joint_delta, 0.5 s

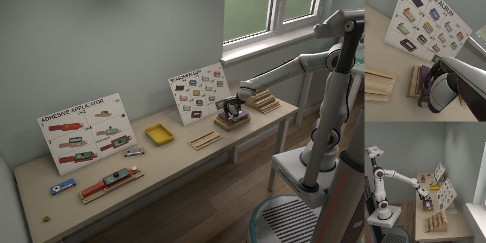R joints -44 -2 127 -56 42 67, 470 284 56, -1 0 -100, 100 -2 -1, 9, tips 24 45 155, 25 88 157, 9 61 105, -14 57 94, -30 55 85. Torso joints 378. Base. Camera -716 944 924, 80 -25 -54, -32 -95 -4

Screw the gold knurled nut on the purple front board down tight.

R518485517528445453498t500501499i501495498m500500500r500500499l501500499 B500500500
